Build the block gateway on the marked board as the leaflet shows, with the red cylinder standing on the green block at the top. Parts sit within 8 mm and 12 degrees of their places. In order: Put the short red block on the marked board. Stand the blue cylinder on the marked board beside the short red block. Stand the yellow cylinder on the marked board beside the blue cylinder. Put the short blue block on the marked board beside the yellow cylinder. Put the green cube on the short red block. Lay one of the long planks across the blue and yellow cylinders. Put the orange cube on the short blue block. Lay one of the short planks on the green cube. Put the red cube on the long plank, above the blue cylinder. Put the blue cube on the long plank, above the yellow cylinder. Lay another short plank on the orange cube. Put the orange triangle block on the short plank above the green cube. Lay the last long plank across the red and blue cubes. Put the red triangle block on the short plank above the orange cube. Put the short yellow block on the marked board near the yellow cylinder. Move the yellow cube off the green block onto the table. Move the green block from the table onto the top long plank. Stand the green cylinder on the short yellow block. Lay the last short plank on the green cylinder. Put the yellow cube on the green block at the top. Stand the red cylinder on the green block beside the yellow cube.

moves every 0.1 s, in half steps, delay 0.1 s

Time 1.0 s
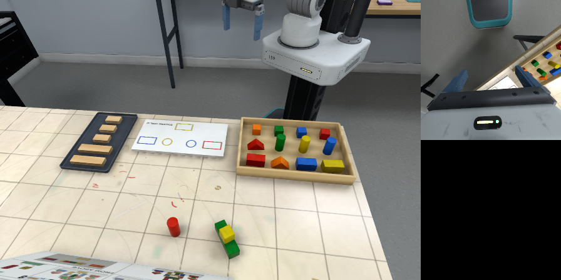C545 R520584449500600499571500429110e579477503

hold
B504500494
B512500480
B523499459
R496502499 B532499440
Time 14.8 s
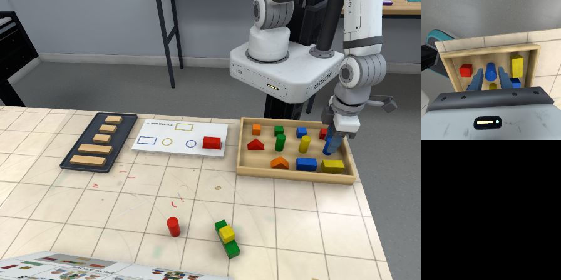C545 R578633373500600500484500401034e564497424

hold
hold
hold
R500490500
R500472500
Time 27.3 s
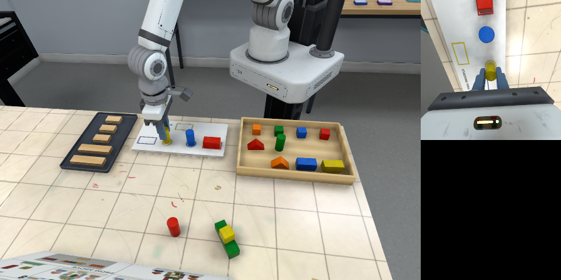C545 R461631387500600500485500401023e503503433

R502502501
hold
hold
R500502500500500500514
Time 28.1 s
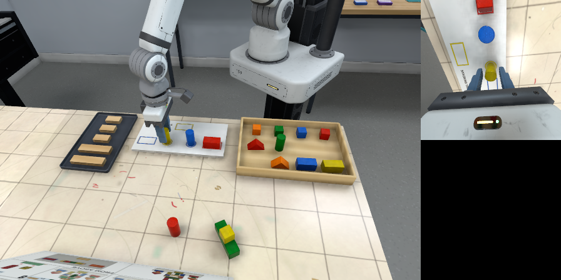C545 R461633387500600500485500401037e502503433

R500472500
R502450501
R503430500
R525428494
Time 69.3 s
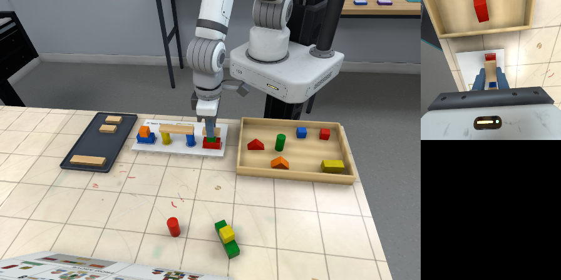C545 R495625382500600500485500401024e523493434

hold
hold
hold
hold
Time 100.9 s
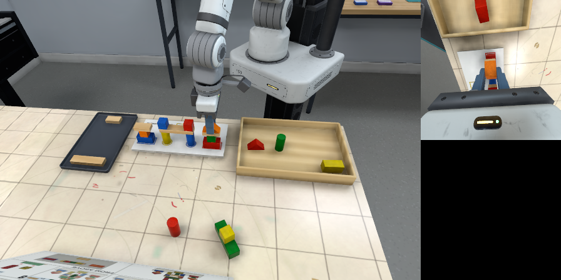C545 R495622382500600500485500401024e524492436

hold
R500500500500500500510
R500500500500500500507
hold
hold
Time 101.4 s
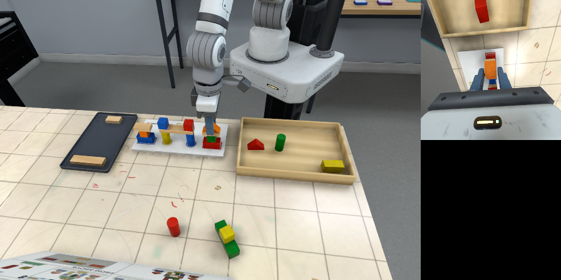C545 R495622382500600500486500401034e524492436

R500496500
R500482500
R500464500
R500444500
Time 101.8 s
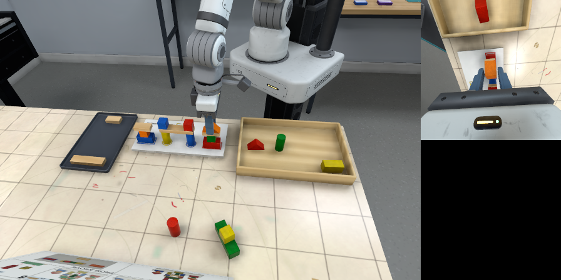C545 R495621382500600500486500401031e524491436

R493434500
R461444495
R426464491
R401488488
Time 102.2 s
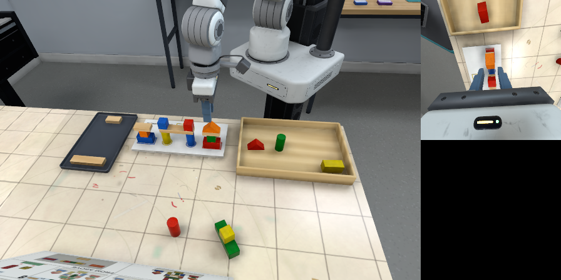C545 R493609382500600500486500401031e526488443

R395502486
R394512487
R394516487
R394520487
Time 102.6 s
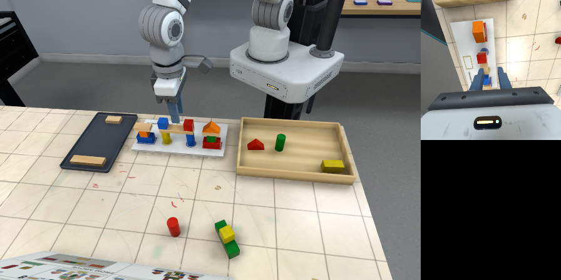C545 R471608379500600500486500401031e516493439

R397522487
R397524487
R397526487
R397528487
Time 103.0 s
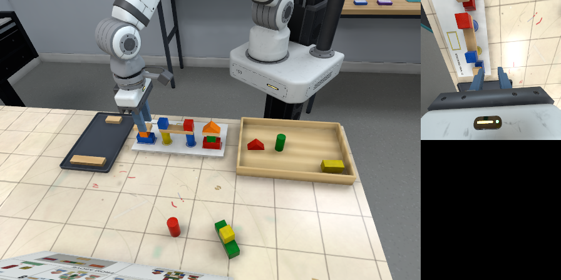C545 R449613376501600500486500401031e503503434

R397530487
R398532488
R401536488
R407538487
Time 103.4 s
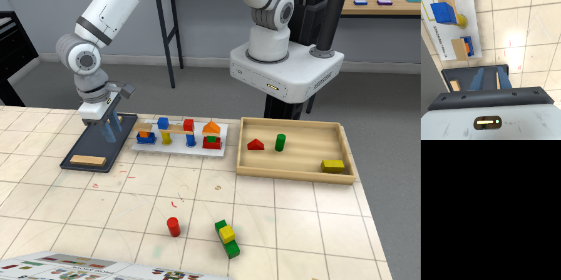C545 R428619374500600500486500401031e489517429

R416540489
R430538492
R445536493
R464532495
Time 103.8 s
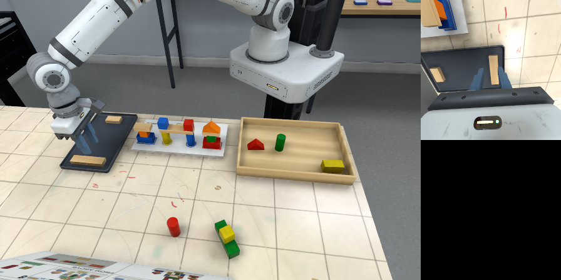C545 R410627372500600500486500401031e478534426

R478530496
R491516498
R497506500
hold
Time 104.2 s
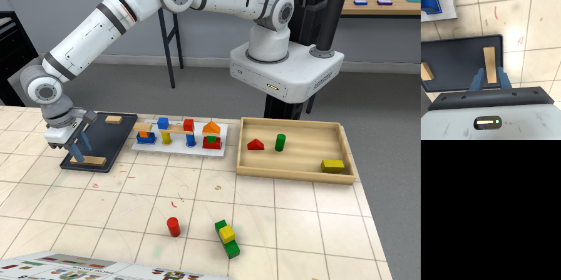C545 R405633371500600500486500401031e474543425

hold
R500512500
R502524501
R502528501
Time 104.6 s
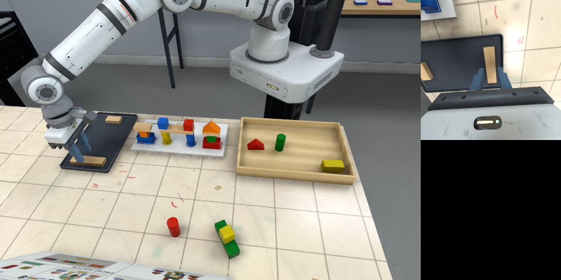C545 R405634371500600500486500401031e474544425

R500524500
R500518500
R500512500
hold
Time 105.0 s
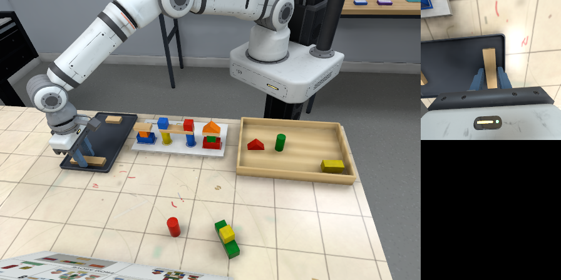C545 R405639371500600500486500401031e473546424

hold
R500500500
hold
R502500501500500500469
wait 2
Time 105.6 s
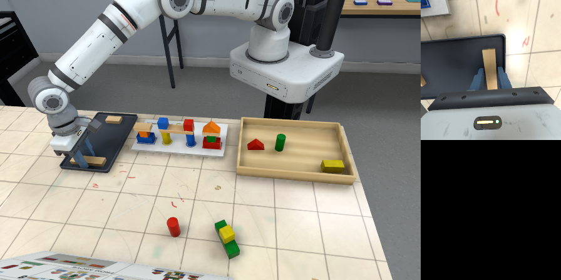C545 R405640371500600500486500401030e473547424

hold
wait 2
R500496500
R500480500
R503462500
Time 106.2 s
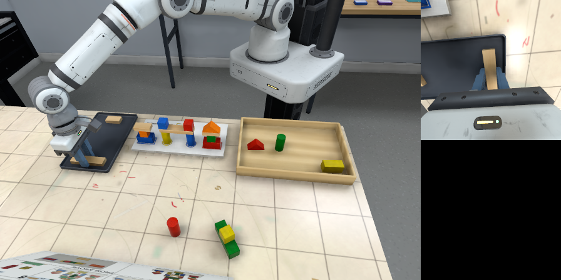C545 R405640371500600500486500401024e473546424

R518444503
R534436508
R560432513
R581438519
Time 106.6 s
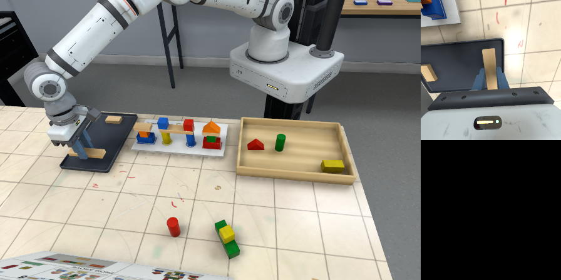C545 R407632371500600500486500401024e476537426

R596442523
R600448523
R602454525
R605458524
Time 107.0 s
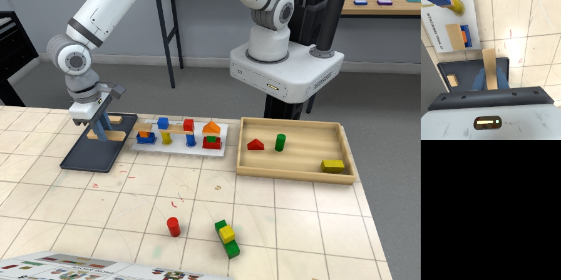C545 R426618376499600500486500401024e489515431

R606462526
R607468524
R603474523
R597482521
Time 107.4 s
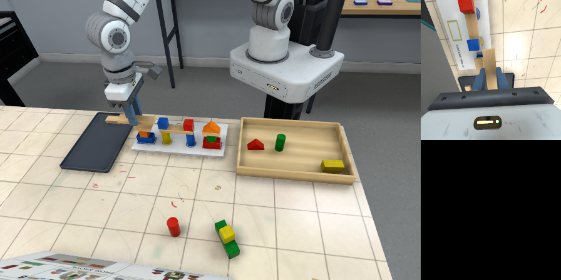C545 R448610381499600500486500401024e504500437

R584492519
R568502516
R547514511
R530520507
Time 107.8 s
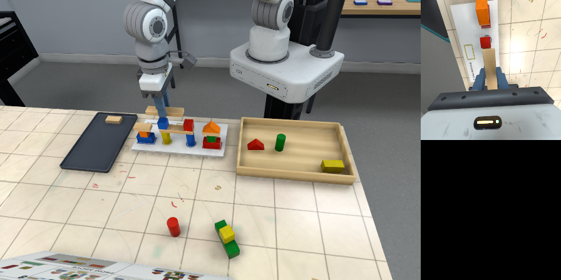C545 R465608385499600500486500401024e514492442

R513516502
R504506501
hold
hold
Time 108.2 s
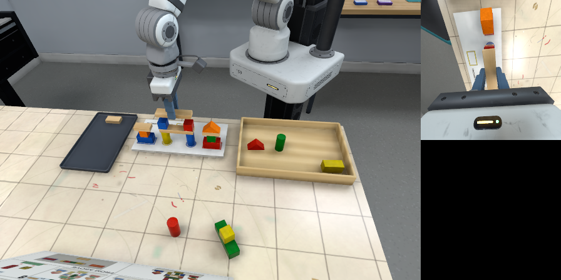C545 R470611386500600500486500401024e515492442

R500510500
R499520502
R497524500
R500518500
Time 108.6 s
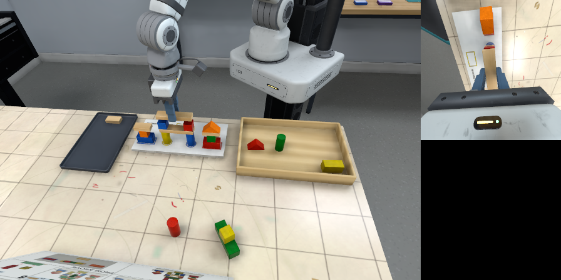C545 R470614386500600500486500401024e515493441

R500512500
R500506500
hold
hold
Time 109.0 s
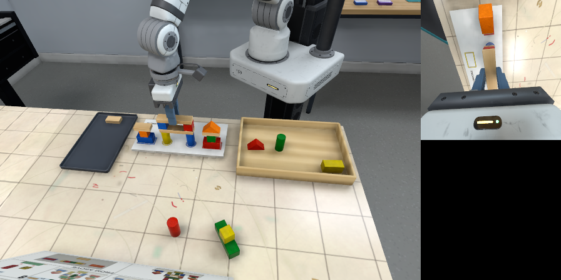C545 R470616386500600500486500401024e513494439

R502500501500500500521
hold
R500500500
hold
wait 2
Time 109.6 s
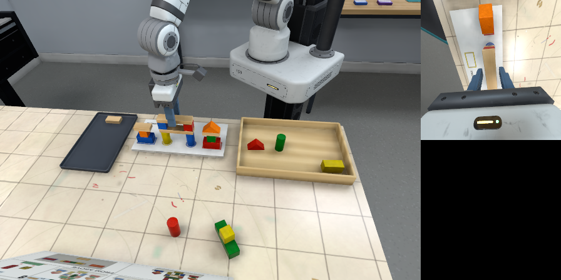C545 R470616386500600500486500401042e513494439

R500496500
R500482500
R503466500
R516456499
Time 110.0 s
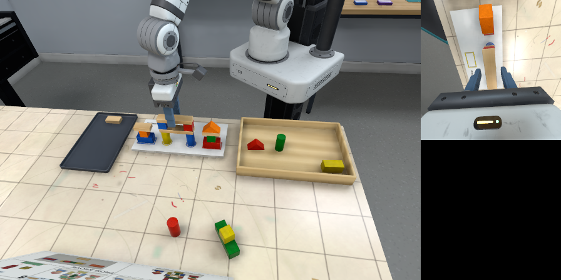C545 R470615386500600500486500401045e514493440

R535454497500498500500
R565468494500496500500
R589486492500494500500
R600502491500494500500
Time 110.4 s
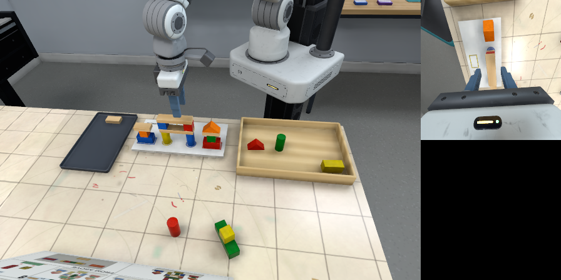C545 R477606385500600500487500401045e520489444

R603512490501494498500
R601522489
R601528489500496500500
R598534489498494499500
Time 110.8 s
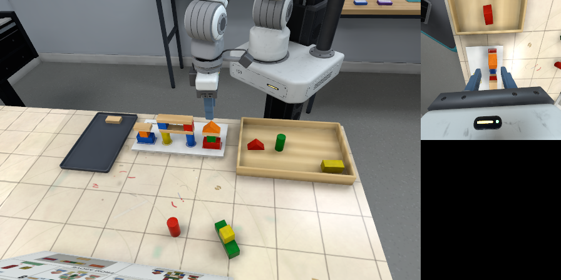C545 R498608383500600501491501400045e529486444

R594538491498494499500
R584546491498494499500
R573548493
R556548495501496498500
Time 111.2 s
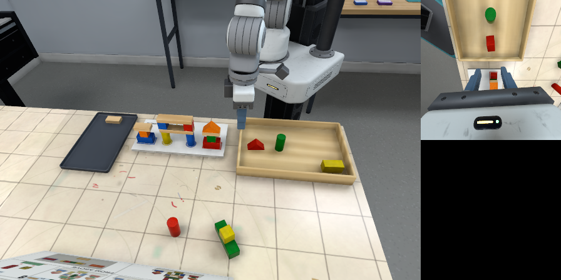C545 R518617381499600500495500400045e536487440

R541546496
R525542497
R511534498
R503518500
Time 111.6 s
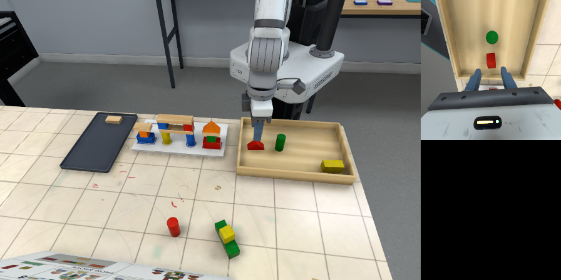C545 R528626380500600501496501400045e538491432

R502506501
hold
hold
R498518499
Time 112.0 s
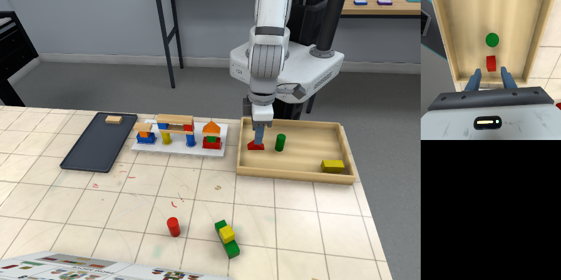C545 R528629381500600500496500400045e538492430

R498536499
R501542498
R500534500
R502526501
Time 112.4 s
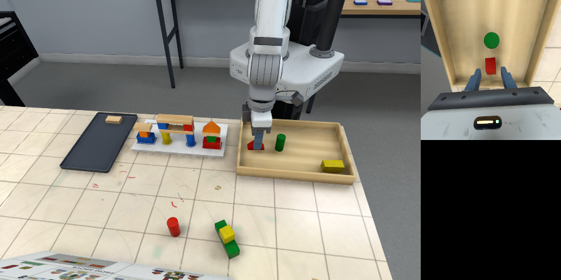C545 R528635380500600501496501400045e537495426

R500518500
hold
R500502500
hold
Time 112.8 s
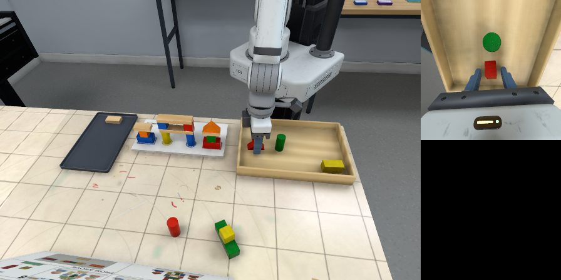C545 R528639380500600501496501400045e536497423

hold
R500500500500502500460
R500500500500502500460
R500500500500500500460
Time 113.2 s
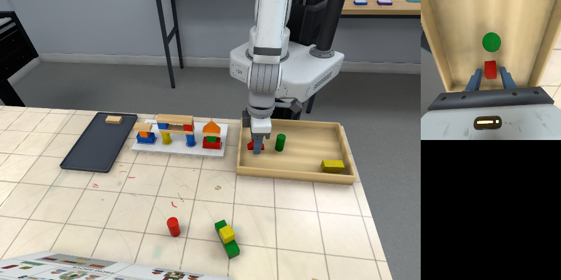C545 R528639380500600500496500400039e536497423

R500498500500498500466
hold
hold
R500490500
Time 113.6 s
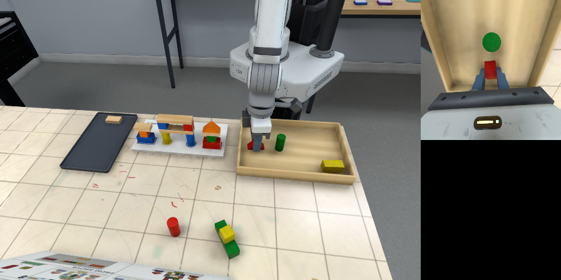C545 R528639380500600500496500400024e536497423

R500472500
R496450502
R490432503500502500500
R475420503
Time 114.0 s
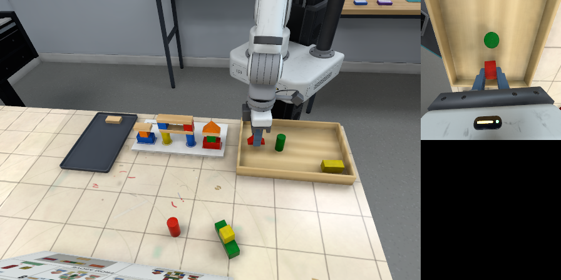C545 R527631380500600500496500400024e537494427

R455412506500502500500
R431418508500502500500
R414430510500504500500
R402446511
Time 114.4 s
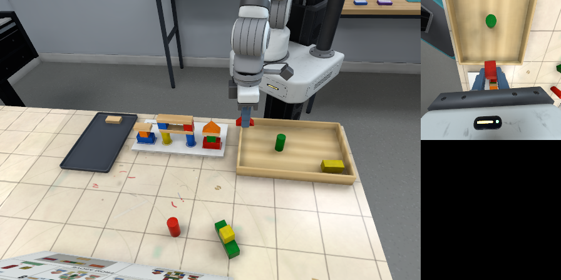C545 R517614382500600500495500400024e536487440

R395458513502504501500
R389470514502504501500
R388480512502504501500
R388490512502504501500
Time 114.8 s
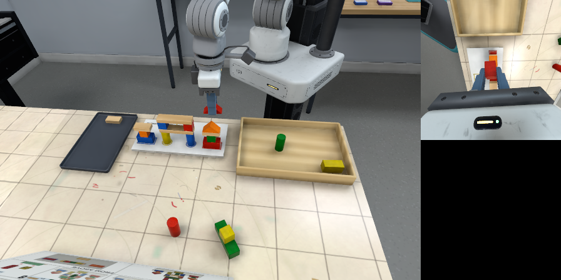C545 R497606384501600500492500400024e529486446

R386496514500504503500
R385502513499504502500
R385508513500504500500
R390518512500504500500
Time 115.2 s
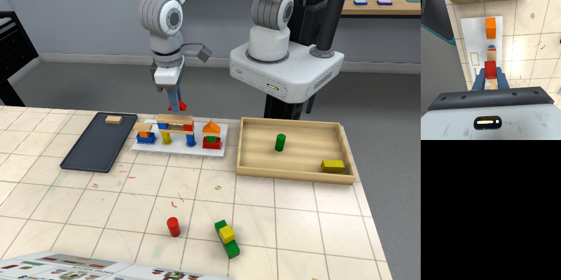C545 R473605387500600500489500401024e519489445

R396524511500504503500
R412528511500504503500
R428534508
R451538505
